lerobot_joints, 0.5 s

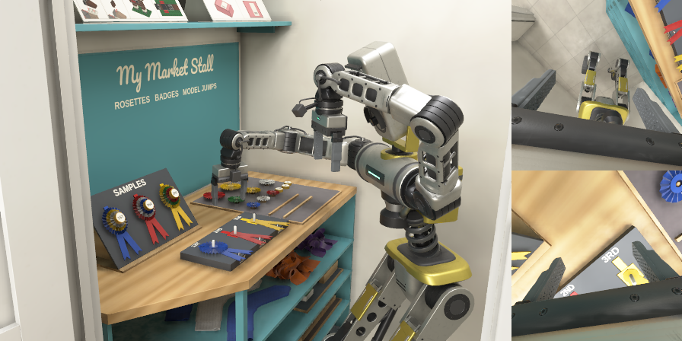R joints 90 57 -80 94 -95 102 108, 476 -326 950, 4 -10 -99, -95 -31 0, 96. L joints 154 34 -110 100 143 -101 61, 313 135 1192, 0 0 -100, 0 -100 0, 110. Torso joints 348. Base. Camera 789 1346 1533, -23 -93 -27, -97 24 0
{"right_j1.pos": 90.4, "right_j2.pos": 56.6, "right_j3.pos": -80.2, "right_j4.pos": 93.6, "right_j5.pos": -95.2, "right_j6.pos": 101.9, "right_j7.pos": 108.0, "right_grip.pos": 87, "left_j1.pos": 154.0, "left_j2.pos": 34.4, "left_j3.pos": -110.2, "left_j4.pos": 99.9, "left_j5.pos": 143.4, "left_j6.pos": -101.0, "left_j7.pos": 61.3, "left_grip.pos": 100, "t1.pos": 348.2, "forward.pos": 0.0, "left.pos": 0.0, "turn_left.pos": 0.0}

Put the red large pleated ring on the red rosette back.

{"right_j1.pos": 89.2, "right_j2.pos": 64.9, "right_j3.pos": -78.7, "right_j4.pos": 79.3, "right_j5.pos": -96.2, "right_j6.pos": 99.9, "right_j7.pos": 85.5, "right_grip.pos": 87, "left_j1.pos": 154.0, "left_j2.pos": 34.4, "left_j3.pos": -110.2, "left_j4.pos": 99.9, "left_j5.pos": 143.3, "left_j6.pos": -101.0, "left_j7.pos": 61.3, "left_grip.pos": 100, "t1.pos": 348.2, "forward.pos": -0.2, "left.pos": 0.0, "turn_left.pos": 0.0}
